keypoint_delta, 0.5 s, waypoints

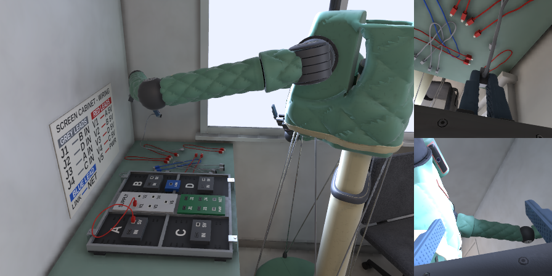R 399 486 1450, -40 -86 -31, -78 14 60, 110. L -265 548 1528, 43 90 4, -9 -1 100, 11. Base. Camera 1664, 0 41 91, 100 -1 0

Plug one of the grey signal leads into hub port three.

R501500500 L501382482459516485457516507 B500500500
